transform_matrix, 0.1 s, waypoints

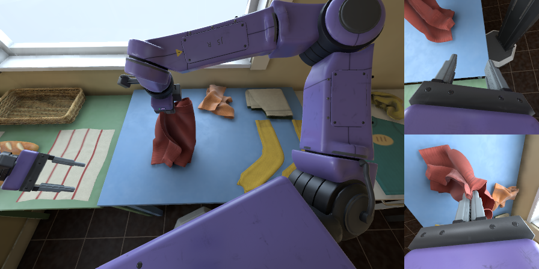R 461 -70 1068, 30 -12 -95, 89 -34 32, 7. L 391 262 990, -25 -66 -71, -79 56 -24, 60. Base. Head -24 57. Camera 114 -28 1433, 49 -22 -84, -41 -91 0
right matrix: 0.358 0.885 0.297 0.461 0.934 -0.338 -0.118 -0.070 -0.004 0.320 -0.948 1.068; gripper: 0.007
left matrix: -0.554 -0.795 -0.249 0.391 -0.501 0.556 -0.663 0.262 0.665 -0.243 -0.706 0.990; gripper: 0.060
base: 0.000 0.000 0.000
head: -0.419 1.002

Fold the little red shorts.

right matrix: 0.360 0.839 0.409 0.515 0.933 -0.322 -0.160 -0.091 -0.002 0.439 -0.898 1.026; gripper: 0.005
left matrix: -0.554 -0.795 -0.249 0.391 -0.500 0.556 -0.663 0.262 0.666 -0.243 -0.706 0.990
base: 0.001 0.000 0.000
head: -0.414 1.000
